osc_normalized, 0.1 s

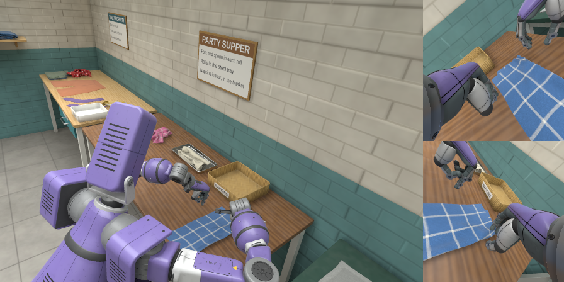R 537 -214 97, 5 3 -100, 89 45 6, 28, tips 15 25 124, 21 69 126, 4 68 126, -12 69 121. L 546 -26 92, 2 -5 -100, -91 42 -4, 0, tips 21 -44 80, 17 -48 125, 6 -44 75, -10 -40 66. Base. Camera -230 -598 937, 72 51 -46, 60 -79 7

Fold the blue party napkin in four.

[-0.039, 0.016, -0.005, 0.005, 0.010, -0.103, 0.41, 0.000, 0.000, 0.000, 0.000, 0.000, 0.000, 0.000, 0.000, 0.000, 0.000, 0.000, 0.000, -0.018, 0.005, -0.005, -0.011, 0.016, -0.001, 1.00, 0.000, 0.000, 0.000, 0.000, 0.000, 0.000, 0.000, 0.000, 0.000, 0.000, 0.000, 0.000, 0.000, 0.000, 0.000]
